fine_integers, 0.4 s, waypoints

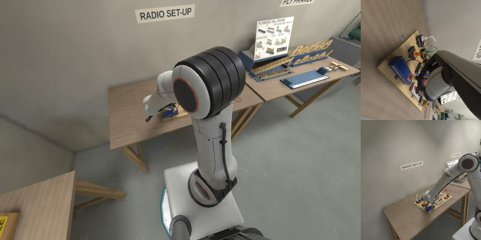R 580 28 76, 7 -67 -74, 99 10 0, 0, tips 24 54 155, 26 79 158, 9 65 89, -14 61 80, -31 60 72. Base. Camera 12 139 714, 57 -15 -81, -25 -97 0
58037,2779,7573,16848,18744,-6519,0,2361,5393,15464,2634,7890,15769,898,6452,8932,-1404,6116,7962,-3140,5979,7189,0,0,0

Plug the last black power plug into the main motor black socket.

58405,3754,8592,16856,18738,-6511,47,2786,7757,14177,3071,5580,14278,901,6400,8936,-1443,6076,7987,-3066,5926,7216,-2,-4,2
